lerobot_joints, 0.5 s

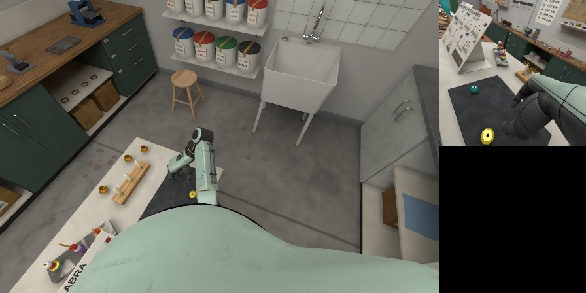R joints 13 18 78 38 -108 -77, 515 23 105, -27 5 -96, 21 98 -1, 22, tips 20 27 149, 20 85 151, 8 52 89, -13 49 79. Torso joints 841. Base. Camera 97 -23 953, 53 -18 -83, -32 -95 0
{"j1.pos": 13.0, "j2.pos": 17.7, "j3.pos": 78.2, "j4.pos": 38.5, "j5.pos": -107.9, "j6.pos": -77.3, "grip.pos": 19, "thumb_x.pos": 19.6, "thumb_y.pos": 27.0, "thumb_z.pos": 148.9, "index_x.pos": 19.7, "index_y.pos": 84.6, "index_z.pos": 150.6, "middle_x.pos": 7.9, "middle_y.pos": 52.3, "middle_z.pos": 89.2, "ring_x.pos": -13.3, "ring_y.pos": 48.6, "ring_z.pos": 79.3, "t1.pos": 840.6, "forward.pos": 0.0, "left.pos": 0.0, "turn_left.pos": 0.0}

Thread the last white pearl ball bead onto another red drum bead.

{"j1.pos": 22.0, "j2.pos": 24.6, "j3.pos": 63.3, "j4.pos": 36.2, "j5.pos": -103.8, "j6.pos": -86.7, "grip.pos": 19, "thumb_x.pos": 19.7, "thumb_y.pos": 26.9, "thumb_z.pos": 148.9, "index_x.pos": 19.4, "index_y.pos": 84.8, "index_z.pos": 150.6, "middle_x.pos": 7.5, "middle_y.pos": 52.4, "middle_z.pos": 89.0, "ring_x.pos": -13.3, "ring_y.pos": 48.9, "ring_z.pos": 78.7, "t1.pos": 840.6, "forward.pos": 0.3, "left.pos": 0.0, "turn_left.pos": 0.0}
